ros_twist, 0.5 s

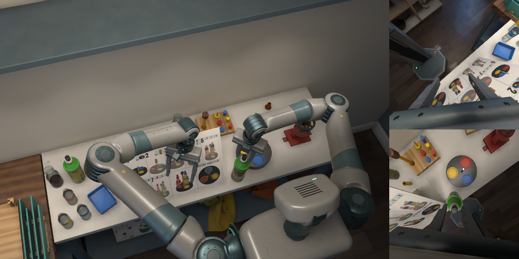R 462 -74 217, 0 0 -100, -71 -70 0, 43. L 455 211 230, -26 17 -95, 55 83 0, 90. Base. Camera -111 404 1678, 45 -19 -87, -31 -95 4

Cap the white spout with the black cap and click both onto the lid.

right_twist: {linear: {x: 0.001, y: -0.001, z: 0.148}, angular: {x: 0.00, y: 0.00, z: 0.00}}
right_gripper: {position: 0.083}
left_twist: {linear: {x: 0.000, y: 0.000, z: 0.000}, angular: {x: 0.00, y: 0.00, z: 0.00}}
left_gripper: {position: 0.090}
cmd_vel: {linear: {x: 0.000, y: 0.000}, angular: {z: 0.000}}
